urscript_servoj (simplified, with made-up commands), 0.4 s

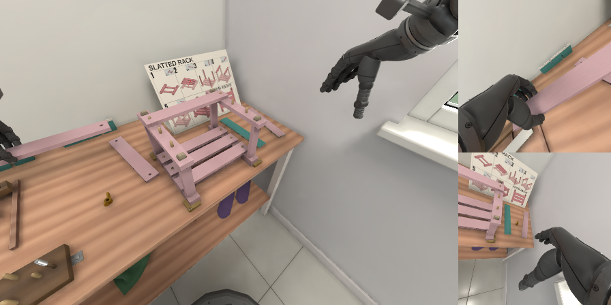R joints 127 68 -78 109 -92 94 -140, 466 -328 1088, 0 0 -100, 100 0 0, 96, tips 15 -12 123, 21 106 124, 4 106 125, -13 107 122, -28 104 102. L joints 101 74 -74 100 63 -83 51, 541 456 958, 3 2 -100, -89 -46 -4, 44, tips 14 -16 124, 20 -75 125, 4 -75 125, -12 -75 122, -27 -72 110. Torso joints 180. Base. Camera 163 -16 1263, 69 -14 -71, -17 -99 3
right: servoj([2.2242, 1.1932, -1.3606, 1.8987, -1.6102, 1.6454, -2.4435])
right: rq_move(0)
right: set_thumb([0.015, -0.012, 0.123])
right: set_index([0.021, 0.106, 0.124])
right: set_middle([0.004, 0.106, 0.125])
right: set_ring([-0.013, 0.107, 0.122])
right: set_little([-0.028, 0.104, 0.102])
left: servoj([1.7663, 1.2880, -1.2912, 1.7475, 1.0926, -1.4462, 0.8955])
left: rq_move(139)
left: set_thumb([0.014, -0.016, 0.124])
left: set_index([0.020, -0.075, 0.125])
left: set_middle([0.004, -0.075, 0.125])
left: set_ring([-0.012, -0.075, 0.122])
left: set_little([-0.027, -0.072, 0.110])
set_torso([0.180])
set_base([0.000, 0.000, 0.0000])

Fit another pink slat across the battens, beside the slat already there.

left: servoj([1.7916, 1.2505, -1.2552, 1.8343, 1.0909, -1.5197, 1.0135])
left: rq_move(178)
left: set_thumb([0.014, -0.046, 0.116])
left: set_index([0.021, -0.060, 0.122])
left: set_middle([0.004, -0.067, 0.123])
left: set_ring([-0.013, -0.070, 0.121])
left: set_little([-0.027, -0.071, 0.110])
set_base([0.000, 0.000, -0.0001])
